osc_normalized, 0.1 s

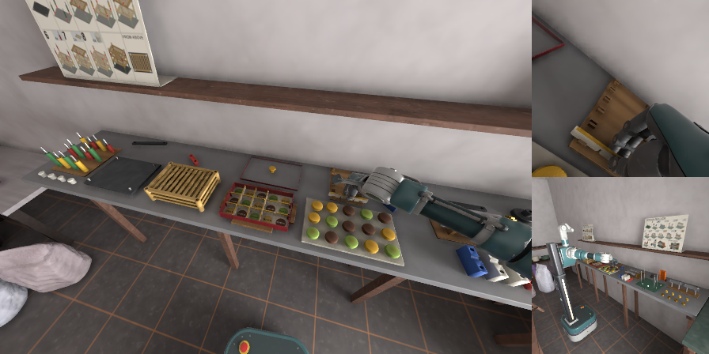R 576 -228 26, 5 -1 -100, 99 -10 5, 0, tips 15 41 125, 23 54 125, 6 53 126, -10 40 63, -21 39 57. Base. Head 9 46. Camera 133 8 542, 69 11 -72, 15 -99 0

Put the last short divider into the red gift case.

[-0.005, 0.019, 0.066, 0.001, 0.003, 0.029, 1.00, 0.000, 0.000, 0.000, 0.000, 0.000, 0.000, 0.000, 0.000, 0.000, 0.000, 0.000, 0.000, 0.000, 0.006, -0.005, 0.000, 0.000, 0.000, 0.000, 0.000]
